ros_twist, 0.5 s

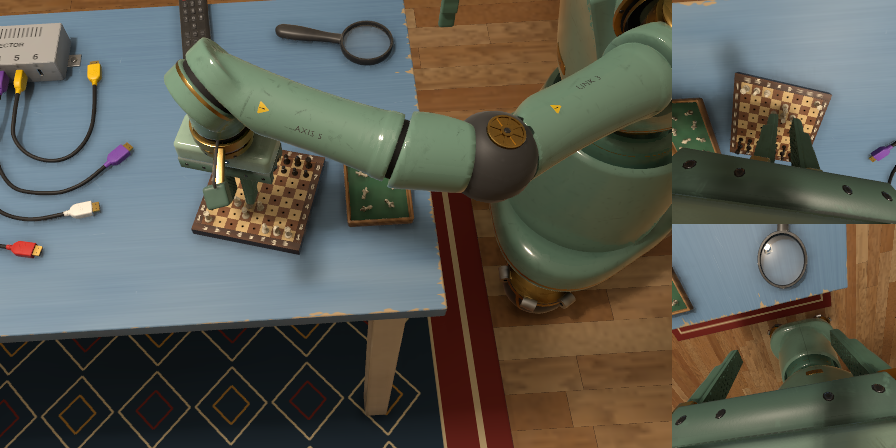R 409 54 914, 0 0 -100, 0 -100 0, 110. L 694 335 861, 1 0 -100, 96 -28 1, 16. Camera 583 780 1600, -1 -47 -88, -100 6 -2

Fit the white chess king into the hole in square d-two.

right_twist: {linear: {x: 0.000, y: 0.000, z: 0.000}, angular: {x: 0.00, y: 0.00, z: 0.00}}
right_gripper: {position: 0.110}
left_twist: {linear: {x: -0.080, y: -0.015, z: 0.120}, angular: {x: 0.00, y: 0.00, z: 0.00}}
left_gripper: {position: 0.016}
